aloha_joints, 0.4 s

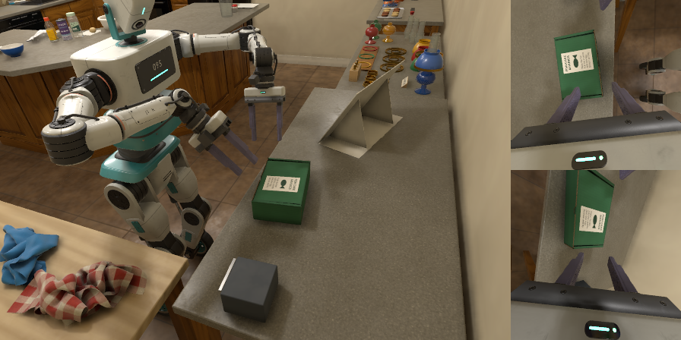R joints 97 54 -100 130 50 -72 -12, 511 -174 209, 67 8 -74, 74 9 67, 60. L joints 90 28 -86 92 92 -75 -19, 508 27 187, 11 -31 -94, -99 -12 -7, 77. Torso joints 385. Base. Camera 859 -911 781, -32 74 -59, 93 35 -7
[1.565, 0.490, -1.495, 1.613, 1.611, -1.308, -0.339, 0.60, 1.700, 0.939, -1.746, 2.271, 0.864, -1.250, -0.211, 0.47, 0.385, 0.000, 0.000, 0.000]

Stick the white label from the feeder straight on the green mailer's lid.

done
